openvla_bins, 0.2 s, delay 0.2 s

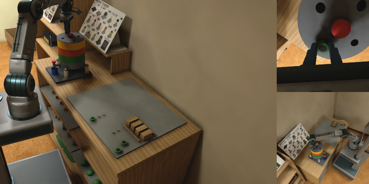R -478 -412 1643, -11 81 57, -14 56 -82, 26. Camera 942, 11 -82 -57

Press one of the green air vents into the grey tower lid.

128 131 130 128 128 128 33
